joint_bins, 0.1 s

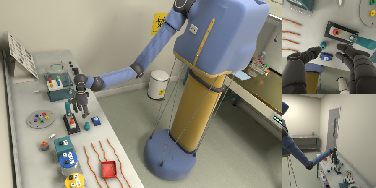R joints 31 6 -21 81 35 -111 65, 870 -179 148, 1 -5 -100, 13 -99 5, 44, tips 0 -34 177, 15 33 178, -15 33 178. Torso joints 926. Base. Camera 1231 767 1137, -52 -58 -62, -81 57 14

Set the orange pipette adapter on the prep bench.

133 129 123 120 142 127 155 74 128 128 128 128 128 128 128 128 128 128 128 128 128
